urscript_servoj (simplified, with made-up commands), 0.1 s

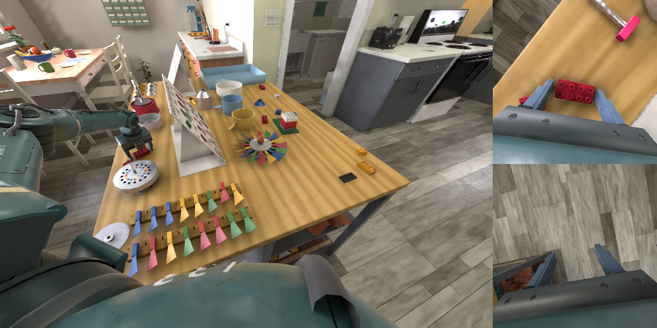R joints 98 79 -101 57 83 -71 29, 444 -713 944, 21 -26 -94, -76 -65 1, 73. L joints 89 63 -122 50 93 -54 59, 488 668 816, 13 32 -94, 92 -39 -1, 78. Torso joints 366. Base. Head 20 44. Camera 107 28 1298, 68 25 -69, 34 -94 0
right: servoj([1.7082, 1.3760, -1.7586, 0.9995, 1.4504, -1.2439, 0.5099])
right: rq_move(86)
left: servoj([1.5588, 1.1024, -2.1288, 0.8685, 1.6254, -0.9397, 1.0238])
left: rq_move(73)
set_torso([0.366])
set_base([0.000, 0.000, 0.0000])
set_head([0.3498, 0.7632])

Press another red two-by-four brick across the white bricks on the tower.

left: servoj([1.5578, 1.1009, -2.1277, 0.8655, 1.6268, -0.9390, 1.0215])
set_base([0.000, 0.000, -0.0004])
